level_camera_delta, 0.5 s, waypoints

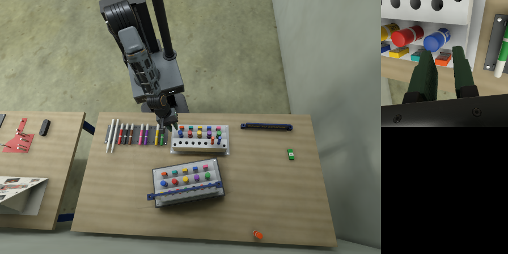R -147 921 376, 27 91 -31, -96 22 -18, 22. Base. Camera 1934, -6 92 38, 100 6 0

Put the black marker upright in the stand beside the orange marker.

R344543485566504515500 B500500500
